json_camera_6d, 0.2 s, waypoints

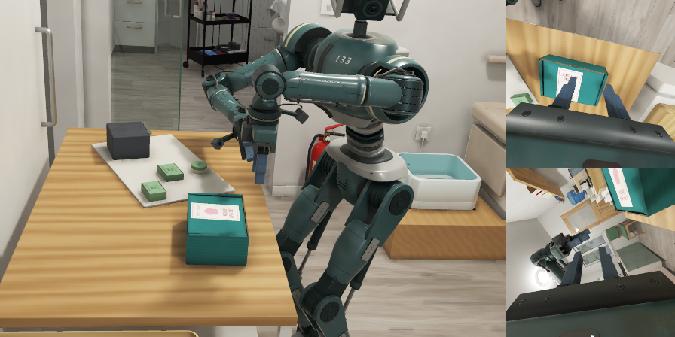R -9 -45 1571, 8 41 -91, 17 89 41, 30. L 12 9 1399, -9 90 42, 8 42 -90, 50. Base. Camera 1639, 8 -91 -40
{"right": {"position": [-0.009, -0.045, 1.571], "rotation": [-0.983, 0.185, 0.000, 0.169, 0.895, 0.413], "gripper": 0.030}, "left": {"position": [0.012, 0.009, 1.399], "rotation": [0.993, 0.050, 0.111, 0.080, 0.423, -0.903], "gripper": 0.050}, "base": [0.000, 0.000, 0.000]}

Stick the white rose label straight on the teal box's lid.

{"done": true}
